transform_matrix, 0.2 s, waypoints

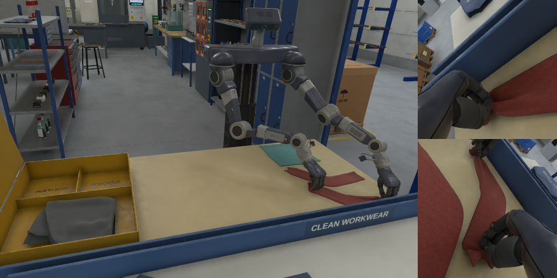R 546 135 15, 0 1 -100, 86 50 1, 0, tips 14 52 119, 22 54 125, 4 53 123, -13 52 122, -28 54 109. L 702 388 16, 1 0 -100, -100 -1 -1, 0, tips 15 -54 118, 19 -59 126, 3 -55 124, -12 -52 122, -27 -54 109. Base. Camera 1589 -740 809, -87 27 -41, 28 96 4
right matrix: -0.504 0.864 0.004 0.546 0.864 0.504 0.010 0.135 0.007 0.008 -1.000 0.015; gripper: 0.000; thumb: 0.014 0.052 0.119; index: 0.022 0.054 0.125; middle: 0.004 0.053 0.123; ring: -0.013 0.052 0.122; little: -0.028 0.054 0.109
left matrix: 0.008 -1.000 0.007 0.702 -1.000 -0.008 0.000 0.388 0.000 -0.007 -1.000 0.016; gripper: 0.000; thumb: 0.015 -0.054 0.118; index: 0.019 -0.059 0.126; middle: 0.003 -0.055 0.124; ring: -0.012 -0.052 0.122; little: -0.027 -0.054 0.109
base: 0.000 0.000 0.000

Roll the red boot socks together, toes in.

right matrix: -0.504 0.863 -0.004 0.545 0.863 0.504 0.004 0.134 0.006 -0.001 -1.000 0.010; thumb: 0.020 0.075 0.105; index: 0.019 0.035 0.116; middle: 0.005 0.047 0.120; ring: -0.013 0.051 0.122
left matrix: 0.009 -1.000 0.000 0.701 -1.000 -0.009 0.001 0.389 -0.001 0.000 -1.000 0.012; thumb: 0.020 -0.073 0.105; index: 0.020 -0.036 0.116; middle: 0.005 -0.047 0.120
